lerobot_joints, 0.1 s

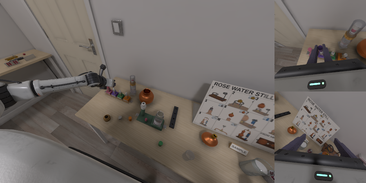R joints -26 34 76 132 -100 87 -43, 336 -514 1056, 83 1 -55, 28 -87 41, 128. L joints 57 67 -76 104 33 -51 -115, 593 391 869, 69 11 -71, 16 -99 0, 21. Torso joints 371. Base. Head 20 46. Camera 146 27 1341, 66 23 -72, 33 -94 0
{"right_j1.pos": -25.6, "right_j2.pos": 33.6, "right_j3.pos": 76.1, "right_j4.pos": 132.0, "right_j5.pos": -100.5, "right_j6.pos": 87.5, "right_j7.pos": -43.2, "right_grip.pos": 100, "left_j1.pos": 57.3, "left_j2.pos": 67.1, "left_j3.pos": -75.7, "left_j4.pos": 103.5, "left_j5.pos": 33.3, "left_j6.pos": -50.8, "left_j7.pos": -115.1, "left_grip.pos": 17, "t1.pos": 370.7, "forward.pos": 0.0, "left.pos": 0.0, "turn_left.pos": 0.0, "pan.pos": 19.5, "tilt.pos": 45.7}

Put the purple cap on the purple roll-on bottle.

{"right_j1.pos": -25.6, "right_j2.pos": 33.6, "right_j3.pos": 76.1, "right_j4.pos": 132.0, "right_j5.pos": -100.5, "right_j6.pos": 87.5, "right_j7.pos": -43.2, "right_grip.pos": 100, "left_j1.pos": 57.1, "left_j2.pos": 67.3, "left_j3.pos": -75.7, "left_j4.pos": 103.7, "left_j5.pos": 33.1, "left_j6.pos": -50.8, "left_j7.pos": -114.8, "left_grip.pos": 0, "t1.pos": 370.7, "forward.pos": 0.1, "left.pos": 0.0, "turn_left.pos": 0.0, "pan.pos": 19.5, "tilt.pos": 45.7}
